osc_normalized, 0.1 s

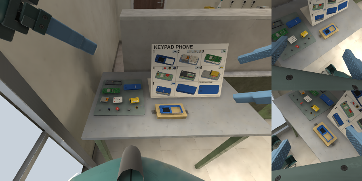R 308 -248 350, 52 51 -68, 83 -49 27, 110. L 350 115 419, 50 -54 -68, -71 -70 3, 110. Base. Head -2 43. Camera 112 -2 498, 73 -2 -68, -3 -100 0

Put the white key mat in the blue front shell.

[0.000, 0.000, 0.000, 0.000, 0.000, 0.000, -1.00, 0.000, 0.000, 0.000, 0.000, 0.000, 0.000, -1.00, 0.001, -0.049, 0.043, 0.000, 0.000]
